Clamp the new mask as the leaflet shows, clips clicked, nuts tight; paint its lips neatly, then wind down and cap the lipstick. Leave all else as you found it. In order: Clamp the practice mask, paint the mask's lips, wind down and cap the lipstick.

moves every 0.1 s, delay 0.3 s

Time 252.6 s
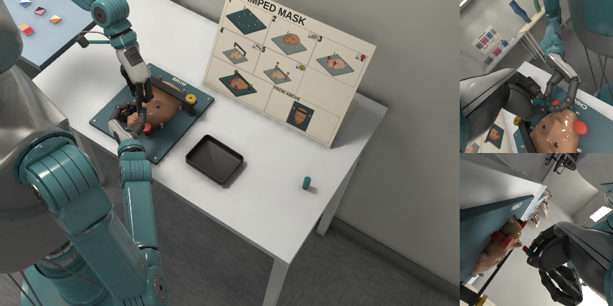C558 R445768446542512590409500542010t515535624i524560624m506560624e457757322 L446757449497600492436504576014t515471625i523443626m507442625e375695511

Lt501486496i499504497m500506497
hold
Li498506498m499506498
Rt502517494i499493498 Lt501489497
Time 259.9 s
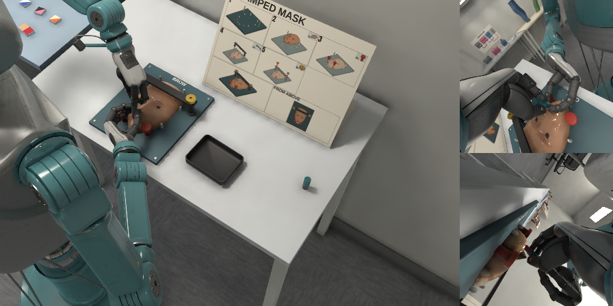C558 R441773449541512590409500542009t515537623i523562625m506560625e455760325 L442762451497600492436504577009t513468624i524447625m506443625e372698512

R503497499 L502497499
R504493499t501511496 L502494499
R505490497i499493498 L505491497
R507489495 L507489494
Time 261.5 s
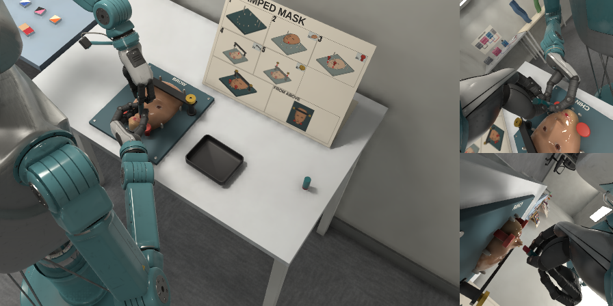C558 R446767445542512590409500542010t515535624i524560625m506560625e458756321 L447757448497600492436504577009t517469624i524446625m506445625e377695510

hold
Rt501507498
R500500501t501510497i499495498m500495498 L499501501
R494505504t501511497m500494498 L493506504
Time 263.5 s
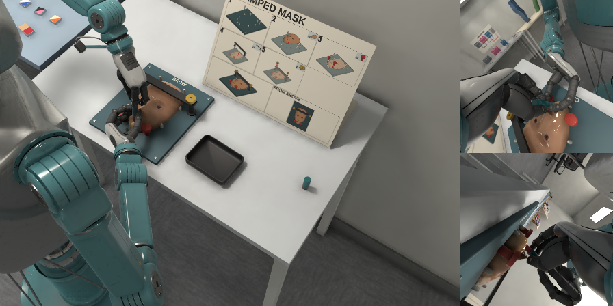C558 R441774448541512590409500542010t515535624i524560626m506561625e456759324 L443763451497600492436504577009t515469624i524447625m505445626e372699512

R502495499 L502496499
R504491498t501506498 L504492498
R507489496t501505499m499497499 L506489496
R509488495 L508488495e508490498
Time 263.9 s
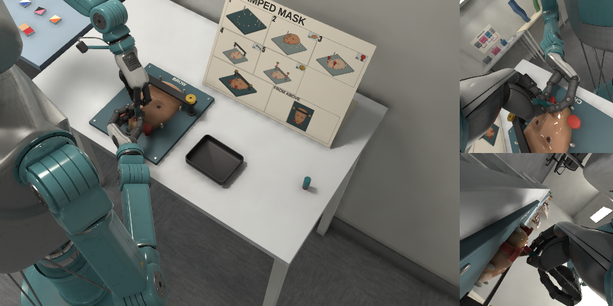C558 R443773447541512590409500542010t516535624i524561626m507561625e457758324 L444762450497600492436504577009t515469624i524447625m505445626e373698511

R508489495 L507489495
R505493497t501505498 L504493497
R502497499i500498499
Rt501504498
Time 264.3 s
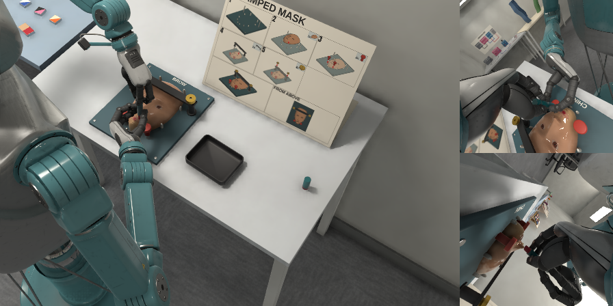C558 R445769446541512590409500542011t516535624i524561626m506561625e458757322 L447758448497600492436504577009t515469624i524447625m505445626e376696511

Rt501505499i500497499 L500501500
Rt501509498i499495499m500495498
Rt501508498
Rt500503499i500499499m500498499
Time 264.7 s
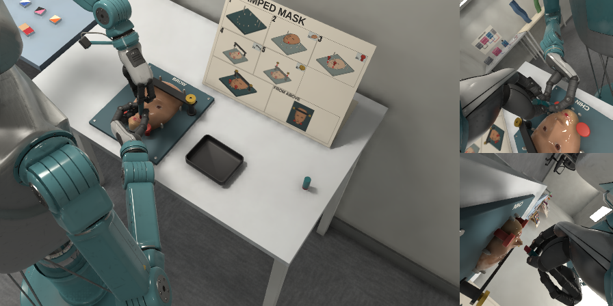C558 R446767445541512590409500542011t515535624i524561625m506561625e459756322 L447757448497600492436504577009t515469624i524447625m505445626e377695510

Rt500499500i500501500m500501500
Rt500498500i500502500m500502500
Rt500497500i500502500m500502500
Rt500497500i500503500m500502500
Rt500494500i500505500m500505500
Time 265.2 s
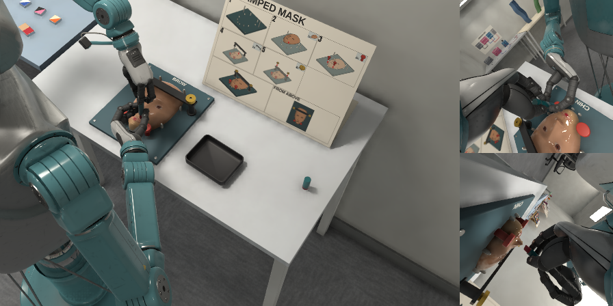C558 R446767445542512590409500542012t515535624i524562626m506562625e459756322 L447757448497600492436504577009t515469624i524447625m505445626e377695510

Rt500494500i500505500m500505500
Rt500495500
Rt500497500
Rt500498500
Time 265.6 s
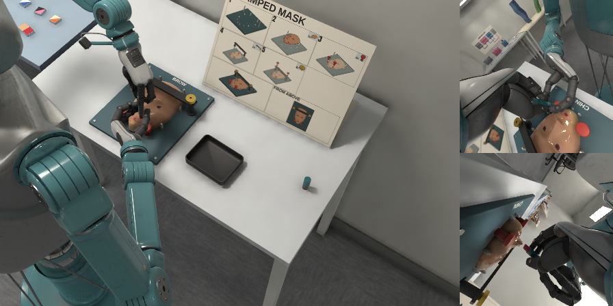C558 R446767445542512590409500542019t515531624i524565626m506565625e459756322 L447757448497600492436504577009t515469624i524447625m505445626e377695510

hold
Lt501484495i497507497m500508495
hold
L500500500500498501500
R499500500 L500500500503486503500
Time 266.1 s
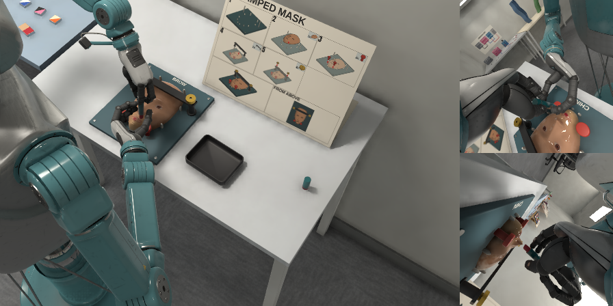C558 R446767445542512590409500542028t515526624i524568626m506569625e459756322 L447757448497600492436504576009t515469624i524447625m505445626e377695510

R499500501 L500501500505473505500
R498500501 L499501500505466506500e504484498
R497500502 L498501501505463506500
R495500503 L498500502506461506500
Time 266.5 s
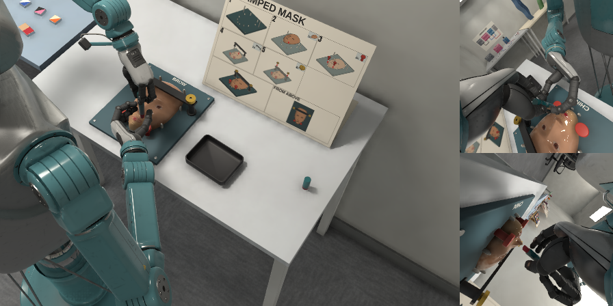C558 R446767445542512590409500542028t515526624i524568626m506569625e459756322 L447757448495600495426500567009t515469624i523446625m505445625e378690510

R493500504 L497500503506458506500
R492500505 L495500505506455506500
R492500506 L493501507505454506500
R491500506 L492501507505453506500e525498486
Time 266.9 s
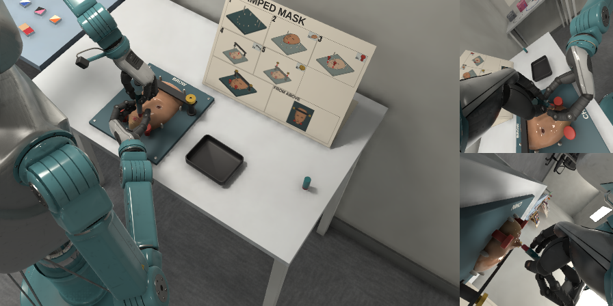C558 R445767446542512590409500542028t515526624i524568626m506569625e457757322 L446757449488599498404489526009t515469624i523446625m505445625e380688508

R491500505 L492501507504453506500e526498483
R492500505 L492500508504454507500e523500484
R493500505 L492500507503454507500e521504484
R493500504 L493501506503453507500e520506484
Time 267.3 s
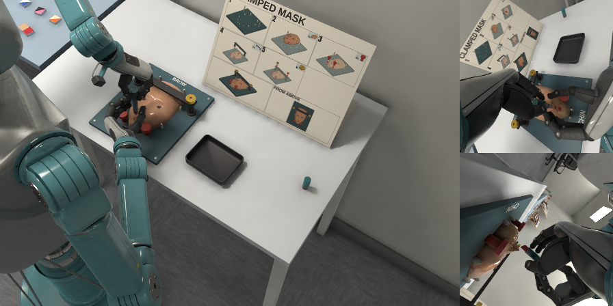C558 R441767449542512590409500542028t515526624i524568626m506569625e453760325 L443758451482598495410481461009t515469624i523446625m505445625e389689504

R496500502 L494501504504453507500e519504484
R498500501 L496500503504457507500e518497483
R499500501 L498500502502473504500t500484495i499507497m500508496e511494489
L499500501501490502500
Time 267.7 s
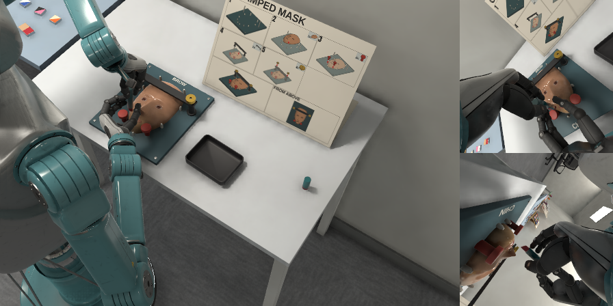C558 R438767451542512590409500542028t515526624i524568626m506569625e449762327 L440758454480597486457478412009t515469624i523446625m505445625e398690497

hold
R500500500 L500500500500500500500
hold
Rt500502500i500497500m500497500
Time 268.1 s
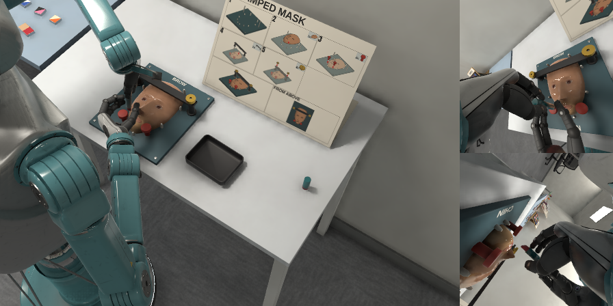C558 R437767451542512590409500542028t515526624i524568626m506569625e449762327 L439758455480596481498480402009t515469624i524446625m506444625e403689493

Rt500503499i499497499m500498499
R499500501t501511498i499494499m500495499
Rt500504500i500495500m500496500
Rt500501501
Rt500500502i500497501m500497501
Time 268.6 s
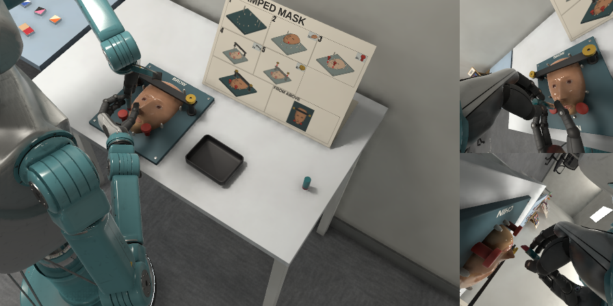C558 R437767451542512590409500542025t515527624i524566625m506567625e449762327 L439758455480596481498480402009t515469624i524446625m506444625e403689493

Rt500503499i499498499m500498499
Rt501515495i499491497m500492497
Rt501517494i499490497m500491497
Rt502521492i498488496m499489496
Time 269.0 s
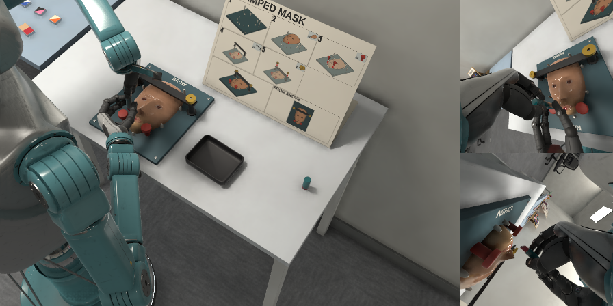C558 R437767451542512590409500542016t515531624i524562626m506563625e448762327 L439758455480596481497480402009t515469624i524446625m506444625e403689493

Rt503523491i497487495m499489495
Rt503522491
Rt502520492i498489496m499491496
Rt502518493
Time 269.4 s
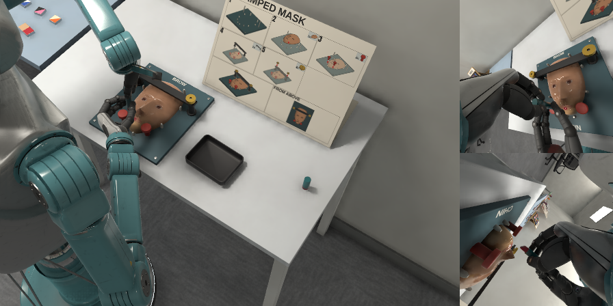C558 R437767451542512590409500542009t515535623i524559625m506559624e448762327 L439758455481596481497480402009t515469624i524446625m506444625e403689493

Rt502516494i499491497m500492497
R501501499t502514495m500493497 L500500499
R503504497t501512496i499492498m500494498 L503503497
R506507494 L506507494
R507508492t501511497i499493498m500495498 L507509492
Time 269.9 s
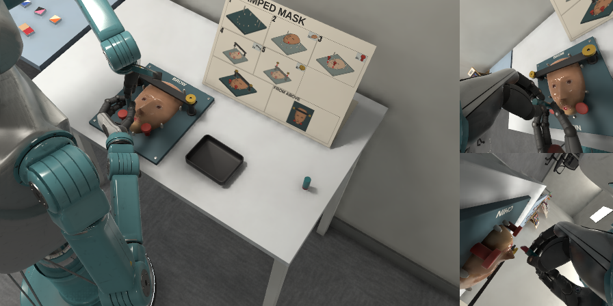C558 R437767451542512590409500542009t515535623i523559625m506559625e448762327 L439758455481596481497480402009t515469624i524446625m506444625e403689493

R506508493t501510497 L506508492
R504506496t501509497i500494498 L504506495
R502505498t501508497i500495498m500496498 L501505499
R500503500
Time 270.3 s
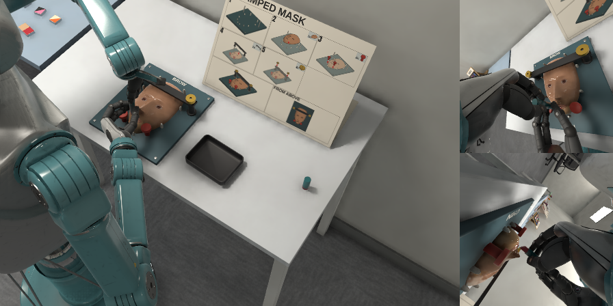C558 R439770449542512590409500542010t515535624i523559626m506560625e451761325 L441761452480596481497480402009t515469624i524446625m506444625e405690490

hold
Rt502511497i499494498m499495498
Rt502514496i499493498m499494498
Rt502515495m499493497
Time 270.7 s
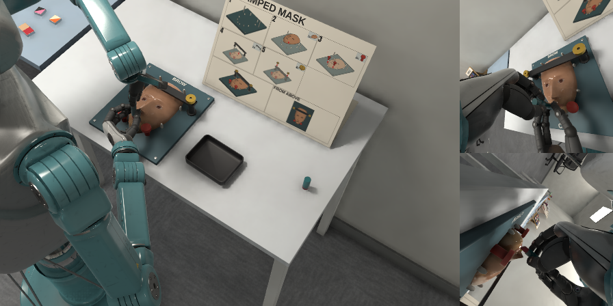C558 R440772448542512590409500542010t515534623i524559625m507559625e453760324 L442762451481596481497480402009t514469624i524446625m506444625e406692489

Ri498492497 L500501500
R501502500t502514496 L500502500
Rt502513496m500494497
Ri499493498
Rt503512496m500494498
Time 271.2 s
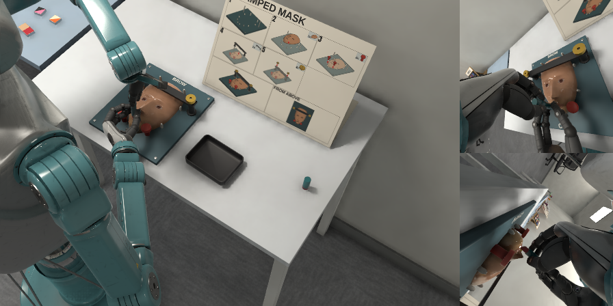C558 R440772448542512590409500542009t515535623i524559625m506559625e453760324 L442762451481596481497480402009t514469624i524446625m506444625e406692489

Rm500495498
R500501501t503511497i499494498
R496501504t503510497 L496501503
R492501506 L492501506
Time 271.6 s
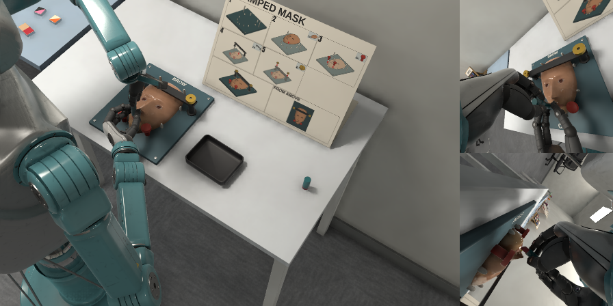C558 R440772448541512590409500542009t515535624i523559625m506559625e454760324 L442762451481596481497480402009t514469624i524446625m506444625e406692489

R494502505t502510497i500495498m499496498 L493503505
R498504503 L497504502t503484495i498507497m500509496
Rt503510497i500496499 L501503499
R501502500t504512497i499496499
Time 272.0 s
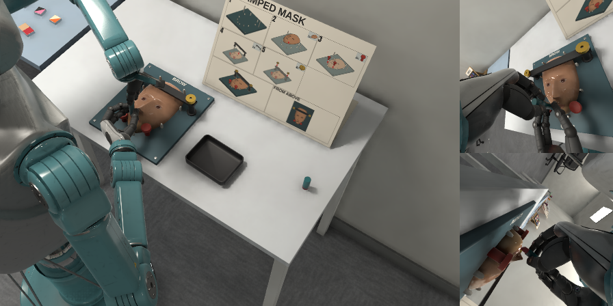C558 R438772449542512590409500542010t515534624i523558625m507559624e452761325 L440762453481596481497480402009t513468624i524446625m506444625e405692491

R502501499t504513496m500495499 L502502498
R503501498 L502501497
R504500498i499495498 L503500496
R504500498t503510497m500495498 L504500496t505485495
